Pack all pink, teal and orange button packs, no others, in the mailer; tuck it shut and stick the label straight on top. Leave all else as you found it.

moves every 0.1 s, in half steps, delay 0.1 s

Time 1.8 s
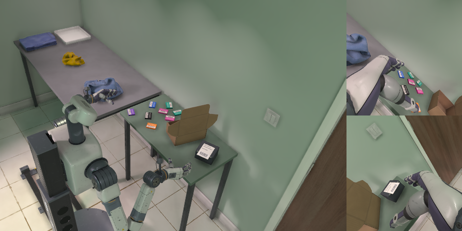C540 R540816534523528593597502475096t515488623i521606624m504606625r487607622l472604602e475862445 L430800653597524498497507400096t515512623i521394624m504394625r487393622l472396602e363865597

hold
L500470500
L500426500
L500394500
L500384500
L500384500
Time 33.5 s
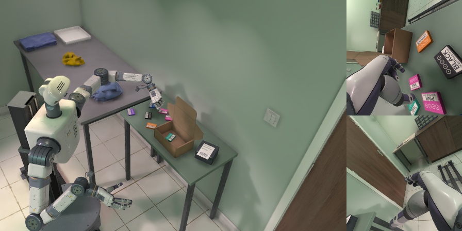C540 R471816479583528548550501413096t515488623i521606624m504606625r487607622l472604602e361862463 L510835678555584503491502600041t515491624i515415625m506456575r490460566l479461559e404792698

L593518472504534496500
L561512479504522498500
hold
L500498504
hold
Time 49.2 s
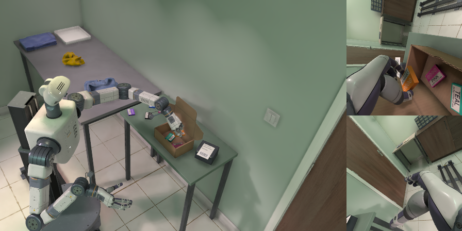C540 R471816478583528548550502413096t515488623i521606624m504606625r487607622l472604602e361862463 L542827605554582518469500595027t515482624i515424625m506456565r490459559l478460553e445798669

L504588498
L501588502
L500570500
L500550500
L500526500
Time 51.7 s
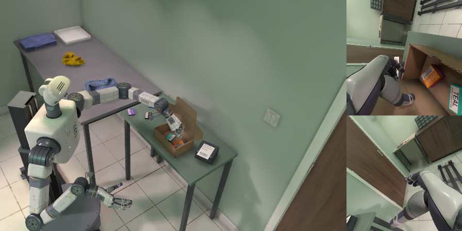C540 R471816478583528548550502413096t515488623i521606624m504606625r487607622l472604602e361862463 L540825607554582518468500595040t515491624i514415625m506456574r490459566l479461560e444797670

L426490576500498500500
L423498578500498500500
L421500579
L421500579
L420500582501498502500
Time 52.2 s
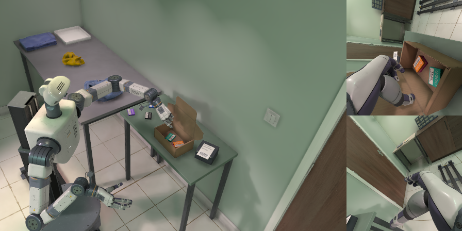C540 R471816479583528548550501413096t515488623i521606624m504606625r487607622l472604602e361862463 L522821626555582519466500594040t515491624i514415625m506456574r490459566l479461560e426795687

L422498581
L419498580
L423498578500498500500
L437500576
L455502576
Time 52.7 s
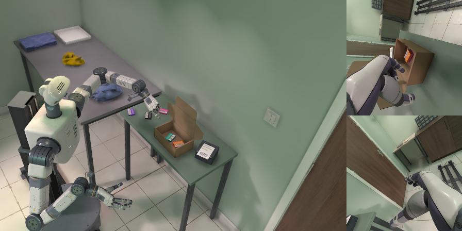C540 R471816479583528548550501413096t515488623i521606624m504606625r487607622l472604602e361862463 L501821647554581520465500594040t515491624i514415625m506456574r490459566l479461560e398789700

L480504572499498503500
L508504570
L540506563500496500500
L565508559
L583510555
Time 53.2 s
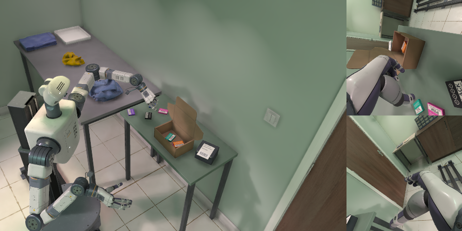C540 R470816479583528548550501413096t515488623i521606624m504606625r487607622l472604602e361862463 L499822665554582521463500593040t515491624i514415625m506456574r490459566l479461560e389786701

L594512554501498502500
L597518552e589522476
L594524552
L592534551502498499500
L586544549502496499500
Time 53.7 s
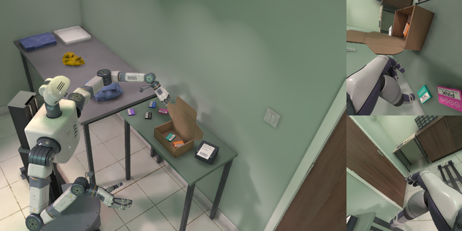C540 R471816479583528548550501413096t515488623i521606624m504606625r487607622l472604602e361862463 L522826679553582522462500592040t515491624i514415625m506456574r490459566l479461560e410792696

L586552547
L579554543
L552538528502498499500
hold
hold
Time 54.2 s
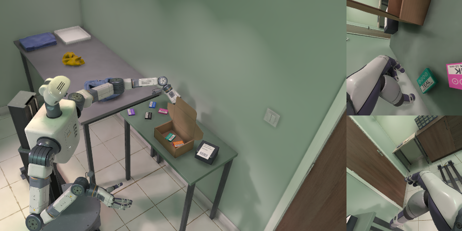C540 R471816479583528548550502413096t515488623i521606624m504606625r487607622l472604602e361862463 L542838690552582522460500592040t515491624i514415625m506456574r490459566l479461560e432798682

L498498501
hold
hold
hold
hold
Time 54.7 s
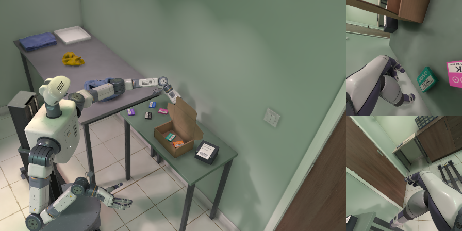C540 R471816479583528548550502413096t515488623i521606624m504606625r487607622l472604602e361862463 L542838690552582523460500592040t515491624i514415625m506456574r490459566l479461560e432798682

L499498498
hold
hold
hold
L499522503
L499544503500498500500
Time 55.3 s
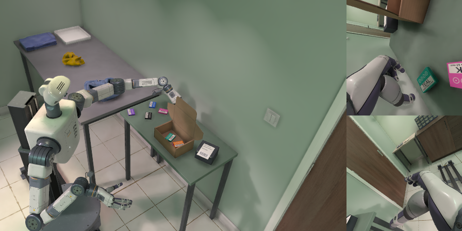C540 R471816479583528548550501413096t515488623i521606624m504606625r487607622l472604602e361862463 L542838690552582523460500592040t515491624i514415625m506456574r490459566l479461560e432798682

L499558503
L501554502500498500500
L501540502e500508496
L500526500
L498520501
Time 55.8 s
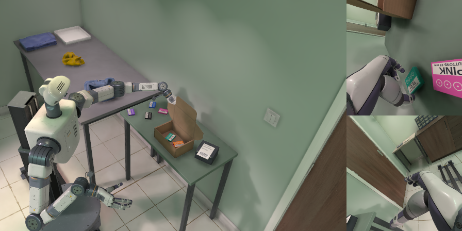C540 R471816479583528548550501413096t515488623i521606624m504606625r487607622l472604602e361862463 L542850691552582524458500591040t515491624i514415625m506456574r490459566l479461560e432803681

L500518500
hold
L500504500
hold
Lt500495500i500505500
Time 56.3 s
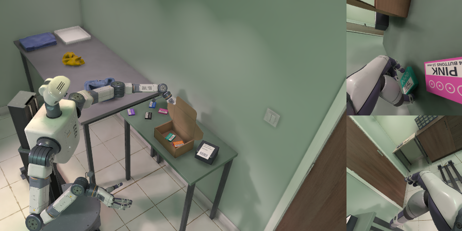C540 R471816479583528548550501413096t515488623i521606624m504606625r487607622l472604602e361862463 L542853691552582524458500591040t515492624i514415625m506456574r490459566l479461560e432804681

hold
Lt501495500i501505500
Lt501496500i501505500
Lt501496500i501505500
Li500505500
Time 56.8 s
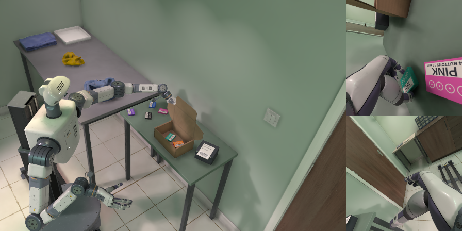C540 R470816479583528548550501413096t515488623i521606624m504606625r487607622l472604602e361862463 L542853691552582524458500591032t515486624i515421625m506456574r490459566l479461560e432804681

Lt500496500i500505500
Lt500496500i500502500
Li501504500l500500499
Lt501494499i501507499m500500497r500500497l500500497
Ll501500497
Lt501494499i501508499m500500497r500500497
Lm500500497r500500497l501499498
Lm500500497l500500498
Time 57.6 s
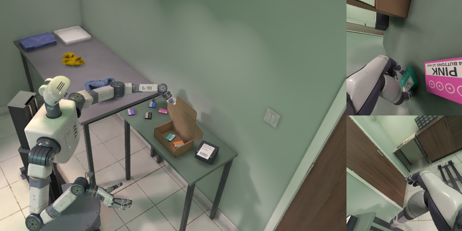C540 R471816479583528548550502413096t515488623i521606624m504606625r487607622l472604602e361862463 L542853691552582524458500591027t515483624i515425625m506456570r491459562l479460556e432804681

Lm500500497r500500497l500500498
L500498500
L500480500m500499498r499499498l500499498
L500456500500498500500
L494428496499492498500
L484414490500488500500
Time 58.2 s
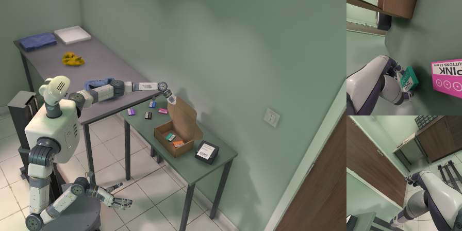C540 R471816479583528548550502413096t515488623i521606624m504606625r487607622l472604602e361862463 L542847691552582525457500590028t515483624i515425625m506455566r490459559l478459553e432802682

L461420479500486500500
L438436468500486500500
L420456459500486500500
L411462455498486501500
L408466449498486501500
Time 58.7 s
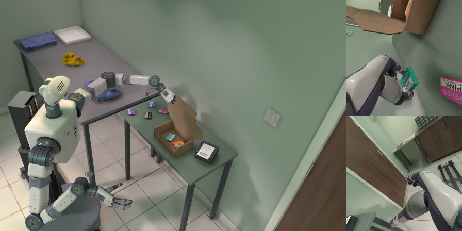C540 R471816479583528548550501413096t515488623i521606624m504606625r487607622l472604602e361862463 L528830684548582532446499584028t515483624i515425625m506455566r490459558l478459553e415794693

L412466448498486501500
L417470440498486501500
L423472433498486501500
L434480425498486501500
L448486416500486500500
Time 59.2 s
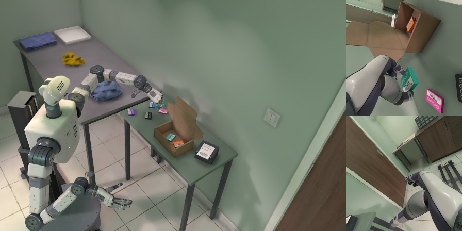C540 R470816479583528548550501413096t515488623i521606624m504606625r487607622l472604602e361862463 L505822670544582537436500576028t515483624i515425625m506455566r490459558l478459553e396788700

L463494407500486500500
L477496400498486501500
L497500403498484501500
L516502410498484501500e588514475
L539502421498486501500e599510465
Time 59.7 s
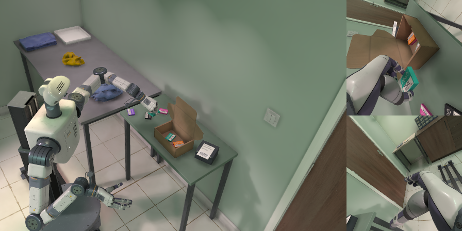C540 R470816479583528548550501413096t515488623i521606624m504606625r487607622l472604602e361862463 L499821646539582543426500567028t515483624i515425625m506455566r490459558l478459553e401790699

L559500429500486500500e606516452
L578504437500486500500e609516442
L590506442500486500500
L593506450500486500500
L587512455500488500500
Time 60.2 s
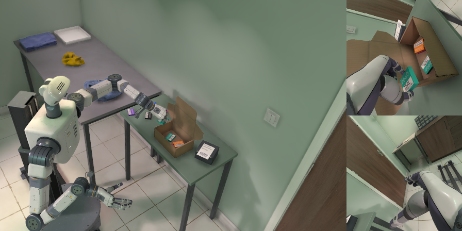C540 R471816479583528548550502413096t515488623i521606624m504606625r487607622l472604602e361862463 L517822629533582547418500557028t515483624i515425625m506455566r490459558l478459553e428793686

L566532467502490499500
L543554479
L522574489499498498500
L508584498
L501584502500500500500
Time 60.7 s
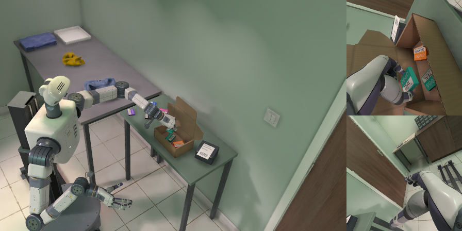C540 R471816479583528548550502413096t515488623i521606624m504606625r487607622l472604602e361862463 L529834622530582549414500552028t515483624i515425625m506455566r490459558l478459553e441799674

L500574500
L499554498e497514499
L498536501
L499516503
hold
